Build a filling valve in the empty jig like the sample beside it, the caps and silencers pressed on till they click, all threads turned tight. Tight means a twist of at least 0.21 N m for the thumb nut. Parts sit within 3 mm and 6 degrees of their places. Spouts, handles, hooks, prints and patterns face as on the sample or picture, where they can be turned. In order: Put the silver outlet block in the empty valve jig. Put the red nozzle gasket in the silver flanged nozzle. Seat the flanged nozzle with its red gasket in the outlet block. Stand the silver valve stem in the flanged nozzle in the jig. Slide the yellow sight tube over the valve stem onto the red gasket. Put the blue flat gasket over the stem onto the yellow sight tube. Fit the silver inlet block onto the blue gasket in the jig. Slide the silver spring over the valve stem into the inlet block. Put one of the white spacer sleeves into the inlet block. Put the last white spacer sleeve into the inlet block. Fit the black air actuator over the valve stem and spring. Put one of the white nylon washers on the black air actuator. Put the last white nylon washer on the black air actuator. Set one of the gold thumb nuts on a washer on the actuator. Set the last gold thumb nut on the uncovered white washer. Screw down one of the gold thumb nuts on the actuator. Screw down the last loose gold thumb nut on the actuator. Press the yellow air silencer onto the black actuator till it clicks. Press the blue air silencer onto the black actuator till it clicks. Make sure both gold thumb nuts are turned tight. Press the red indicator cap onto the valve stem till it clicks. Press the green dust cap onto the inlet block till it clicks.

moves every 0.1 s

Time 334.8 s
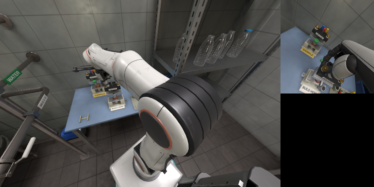C545 R436607386501600500469500595000t505552677i537581678m509564599r486559589l469558580e514530276

Rt511505499i494494497
Rt512505498i493494497
Rt514506498i493493497
R501500499t513507497i493492496
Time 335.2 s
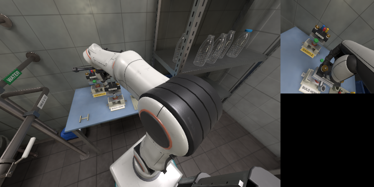C545 R436607386501600500469500595007t512547677i530586679m509564599r486559589l469558580e514530276

Rt513509497i494491497
Rt511510497i495490497
Rt509511497
Rt503497500i498502500
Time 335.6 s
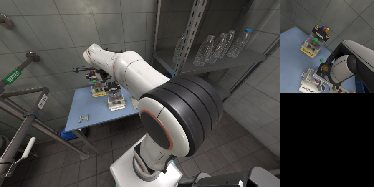C545 R436607386501600500469500595010t521545677i522588679m509564599r486559589l469558580e514530275

Rt501495500i500504500
Rt499496500i502504500
Rt492499500i508501500
Rt485504500i513497500
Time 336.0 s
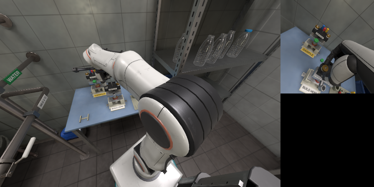C545 R436607386501600500469500595016t516541677i528591679m509564599r486559589l469558580e515530275

Rt483508500i515493500
Rt489509499i510492499
Rt498509499i502491499
Rt506510499i496490498
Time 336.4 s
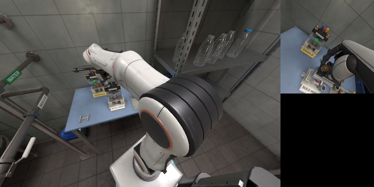C545 R436607386501600500469500595000t503552676i540582678m509564599r486559589l469558580e514530275

Rt509511499i494489497
Rt509506500i495492498
Rt509505500
Rt511505499i495493497
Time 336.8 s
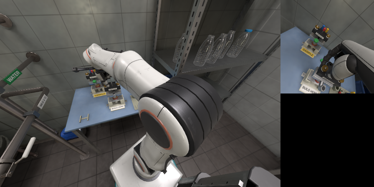C545 R436607386500600500469500595000t506552677i537582679m509564599r486559589l469558580e514530275

Rt512505498i494493496
Rt513506498i493493496
Rt513507498i492492497
Rt512508497i492491497
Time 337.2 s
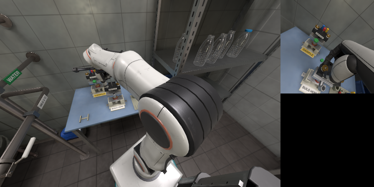C545 R436607386501600500469500595008t514546677i528587679m509564599r486559589l469558580e514530275

Rt511509497i494490497
Rt509511497i497489497
Rt504499500i498501500
Rt502496500i499504500
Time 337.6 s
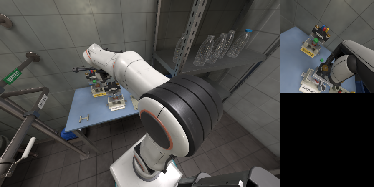C545 R436607386501600500469500595012t520544677i522589679m509564599r486559589l469558580e514530275

Rt501495499i500504499
Rt495497499i505502499
Rt488501500i512499500
Rt483507500i515494500
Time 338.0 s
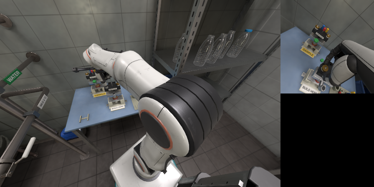C545 R436607386501600500469500595015t512541676i532591678m509564599r486559589l469558580e514530275

Rt485509500i513492500
Rt494510500i505492500
Rt503510500i498490499
Rt509511499i494489497
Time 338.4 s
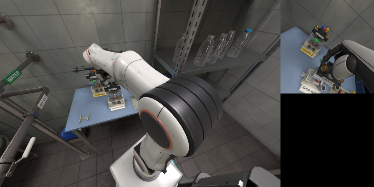C545 R436607386501600500469500595000t504553676i539581678m509564599r486559589l469558580e514530275

Rt510506500
Ri495492497
Rt510505499i495493497
Rt511505498i494493497
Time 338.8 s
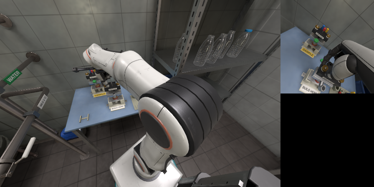C545 R436607386501600500469500595002t507551677i536583679m509564599r486559589l469558580e514530275

Rt512505498i493493497
Rt512506498i492492497
Rt513508497i493491496
Rt512509497i494490496
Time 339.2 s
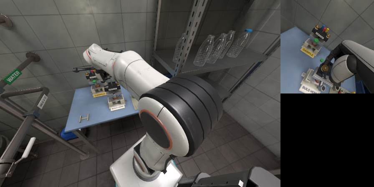C545 R436607386501600500469500595009t515546676i526587679m509564599r486559589l469558580e514530275

Rt511510497i496490497
Rt505499500i497500500
Rt502497500i498503500
Rt501495500i499504500
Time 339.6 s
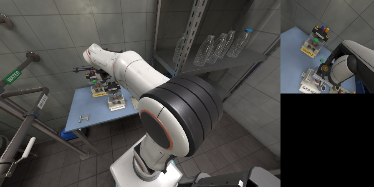C545 R436607386500600500469500595013t521542677i522590679m509564599r486559589l469558580e515530275

Rt498497500i503503500
Rt491500500i509500500
Rt485505500i515496500
Rt484509500i515492500
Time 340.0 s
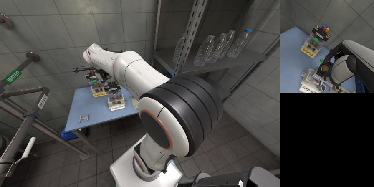C545 R436607386501600500469500595012t508543677i535589679m509564599r486559589l469558580e514530275

Rt491509499i509492499
Rt500510499i501491498
Rt507511499i495489497
Rt508510499i493489497
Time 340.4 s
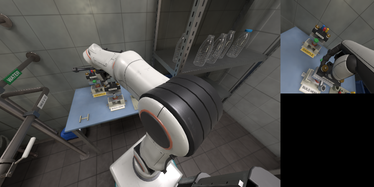C545 R436607386501600500469500595000t504553676i539581678m509564599r486559589l469558580e514530275

Rt509506500i494492498
R501500500t510505500i495493498
Rt511505499i495493497
Rt512506498i494493497
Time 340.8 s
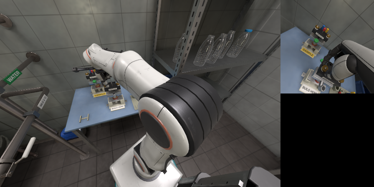C545 R436607386500600500469500595003t508550677i535583679m509564599r486559589l469558580e514530275

Rt512506497i492493496
Rt513507497i493492496
Rt512509497i493491496
Rt511510497i495490497
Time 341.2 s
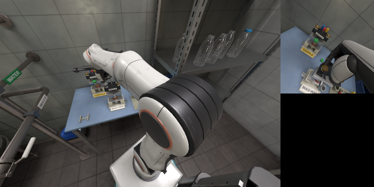C545 R436607386501600500469500595009t517545676i525587678m509564599r486559589l469558580e514530275

hold
Rt504498500i498502500
Rt502495500i499505500
Rt500496500i500504500
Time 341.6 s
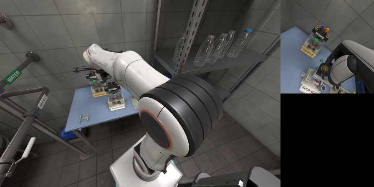C545 R436607386501600500469500595015t521542676i522591678m509564599r486559589l469558580e514530275

Rt494498500i506502500
Rt487503500i513497500
Rt483508500i515493500
Rt487509500i511491500
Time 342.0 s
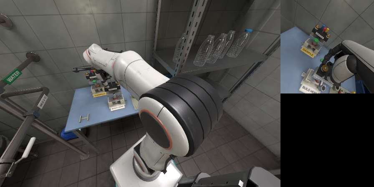C545 R436607386501600500469500595009t505545677i538587678m509564599r486559589l469558580e514530275

Rt496509499i504492499
Rt505510499i497490498
Rt509511499i494489497
Rt510506500i495492498
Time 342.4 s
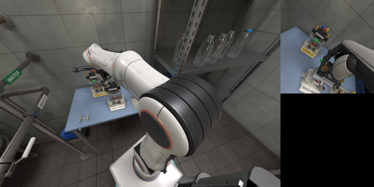C545 R436607386501600500469500595000t504553676i538581678m509564599r486559589l469558580e514530275

Ri495492498
Rt510505499i495493497
Rt511505498i494493496
Rt512506498i493493496
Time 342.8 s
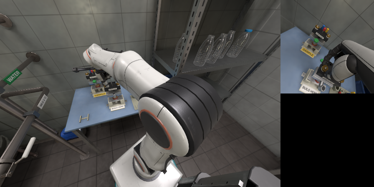C545 R436607386501600500469500595004t508549676i534584678m509564599r486559589l469558580e514530275

Rt513506498i492492497
Rt513508498i493491497
Rt512509497i494490497
Rt511510497i496490497
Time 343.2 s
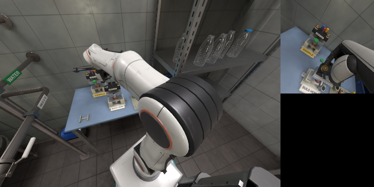C545 R436607386501600500469500595010t517545677i524588679m509564599r486559589l469558580e514530275

Rt505499500i496501500
Rt503496500i498504500
Rt502495500i500505500
Rt497497499i504503499
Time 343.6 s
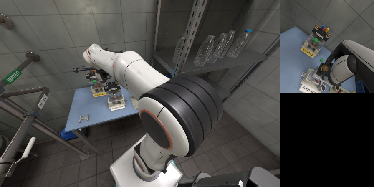C545 R436607386501600500469500595016t521540677i522592679m509564599r486559589l469558580e514530275

Rt489501500i510499500
Rt484506500i515495500
Rt484509500i514492500
Rt492509499i507492499
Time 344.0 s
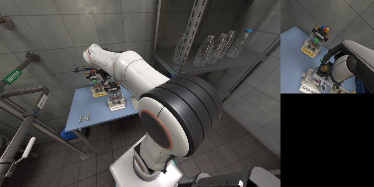C545 R436607386501600500469500595007t502547677i540586678m509564599r486559589l469558580e514530275

Rt502510499i500491498
Rt509511499i495489498
Rt509510499i494489497
Rt509506500i495492498
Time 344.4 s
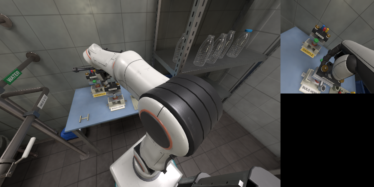C545 R436607386501600500469500595000t504553676i538581678m509564599r486559589l469558580e514530276

Rt510505499i495493497
Rt511505499i494493497
Rt512505499i493493497
Rt514505498i493493496
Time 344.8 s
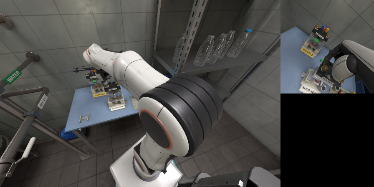C545 R436607386500600500469500595004t508549676i532585679m509564599r486559589l469558580e514530275

Rt515506498i493492497
Rt514508497i493491496
Rt512510497i494490497
hold
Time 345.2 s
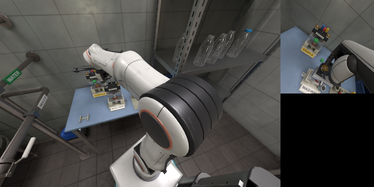C545 R436607386501600500469500595010t518545676i523588678m509564599r486559589l469558580e514530275

Rt504507498i499493498
Rt503499499i500500499
Rt503495500i500505500
hold
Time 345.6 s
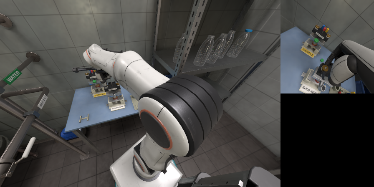C545 R436607386501600500469500595015t521542676i522591678m509564599r486559589l469558580e514530275

hold
Rt500499500
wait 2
Rm500500502r500499502l500499501
Ri499500500m500500503r500498504l501498504
Rm500500503r499499504
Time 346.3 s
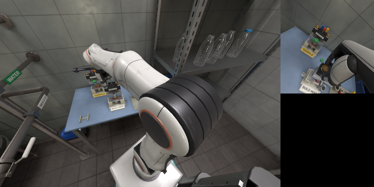C545 R436607386501600500469500595017t522540676i522593678m509564602r486557592l470556583e514530276

R500496500m500500502l500500502
R500490500m500499502l500500501
R501489500r500500501
R501494500m500499502
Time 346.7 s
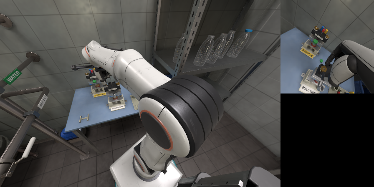C545 R436604386501600500469500595017t522540676i521593678m509563604r486557594l470556585e515530275

hold
hold
Ri500501500
Rt499494502i500508502m499500507
Rt500482503i502522503m498505529
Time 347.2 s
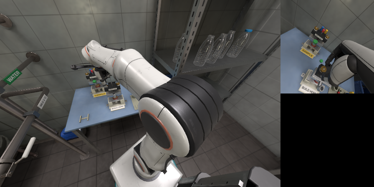C545 R436604386501600500469500595023t521536677i522599680m509562610r486557594l470556585e515530275

Rt500464503i506538502m497532559
Rt501459499i507534499m500575561
Rt500465495i508528495m501570537
Ri507517496m502543510
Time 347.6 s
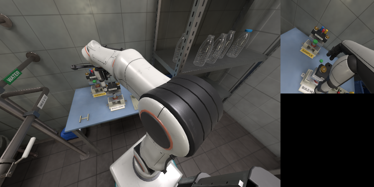C545 R436604386501600500469500595128t521490677i530642679m508635678r486557594l470556585e515530275

Ri504509498m501520500
Ri502503499m501512499
hold
Rt500499500
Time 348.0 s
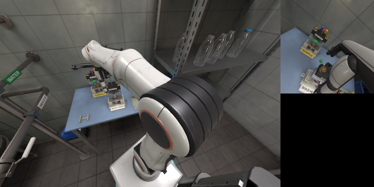C545 R436604386501600500469500595137t521485675i533644679m509649678r486557594l470556585e515530275

hold
hold
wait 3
R501498500t500505501i500503499m500498500
R503491500500501500500t500511501i500498499m500493500
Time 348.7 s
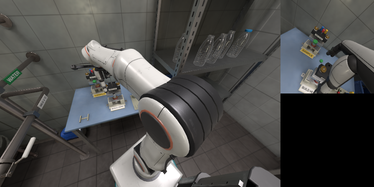C545 R436603386501600500469500595137t521486675i533643679m509649677r486557594l470556585e515530275

R505484501500502500500t500515501i500492499m500488500
R511482505500504500500t500513500i500491499m500487500
R517485508500507500500t500513500i501490499m500487500
R523490510500509500500t500513500i501488500m500487500
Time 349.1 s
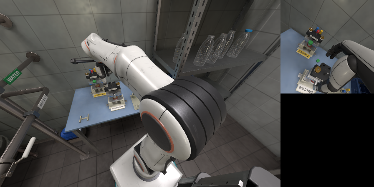C545 R440597388500600500476500597108t521504676i533632678m509633677r486557594l470556585e515530274

R528495513500511500500t500515500i500487500m500487500
R534500516500513500500t500513500i500487500m500488500
R537505517500515499500t500510500i500488500m500488500
R538509517500516499500t500509500i500488500m500488500
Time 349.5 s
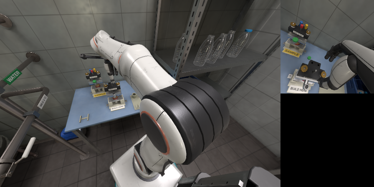C545 R454596395500600499495501600074t521520677i534615678m509617677r486557594l470556585e515530274

R537511517500515499500t500508500i500488500m500489500
R536513517500515499500t500508500i500488500m500489500
R537515517500515499500t500509500i500489500m500489500
R537516516501515499500t500508500i500495500m500496500
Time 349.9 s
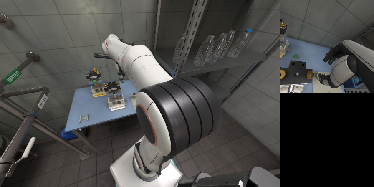C545 R470602402499600499518502598049t521531677i534599678m509601678r486557594l470556585e513530275

R536516516501515499500t500502500i500497500m500496500
R535517516500514498500t500503500m500497500
R535519516500514498500i500498500m500498500r500500499l500500499
R534520516501514499500t500501500i500499500m500499500r501500500l501500500
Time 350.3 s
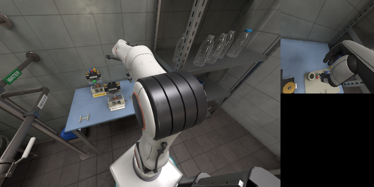C545 R486609410499600499539502592040t521536677i534596678m509597677r486557594l470556585e510530280

R534520515501514499500t500503499i500498500m500499500r500500499
R534521515500514499500t500501500i500501500r500500501
R533522515500514499500i500501500
R532523515501514499500t500499500
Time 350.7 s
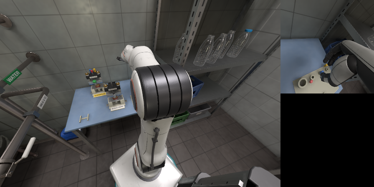C545 R501619416499600498558502582038t521537676i534596678m509596677r486557594l470556585e508530289

R532524515501513499500t500499500
R531525514501512499500
R530526514500512499500
R528527513500512499500
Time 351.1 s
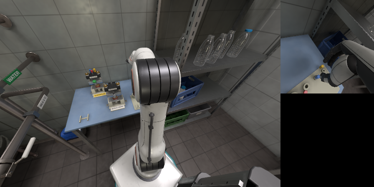C545 R514630423499600499572502569039t521536676i534596678m509596677r486557594l470556585e508532299

R525528511501511499500
R520527509501508498500
R513525506501505499500
R507520502501503499500
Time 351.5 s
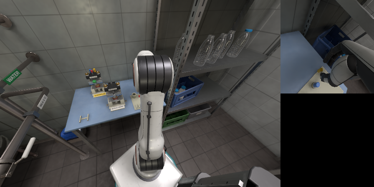C545 R523641427499600499580501559039t521536676i534597678m509596677r486557594l470556585e508535309

R502515500
R500507500
hold
R500499499500500500500
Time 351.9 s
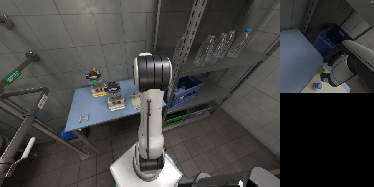C545 R524646427500600499581500558039t521536676i534597678m509596677r486557594l470556585e508536311

hold
R499500499t500502500i500497500m500498500
R499508499t500504500i500495500m500496500
R499515499t500504500m500496500
R499516499t500504500i500497500m500496500
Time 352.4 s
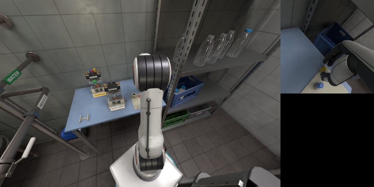C545 R524649427500600499581501559032t522540676i534592678m509593677r486557594l470556585e508536313

R500512499m500499500r500500499l500500499
R500507499t500501500m500499500l500499500
R500502499t500502500i500498500m500499500l500500499
Rt500508498i499495499m500496499r500501497l500501497
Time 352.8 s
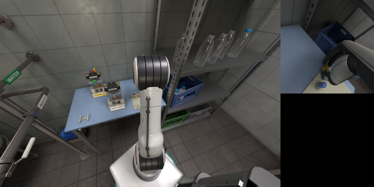C545 R524653427500600499581501559027t522542676i534590678m509591677r486557593l470555584e507537314

Rt499500500i500501500m500500501r500500501l500500501
Rt500500501i500498501m500499501r500500501l500500501
Rt500501501i500497500m500496500
Ri500494500m500495500
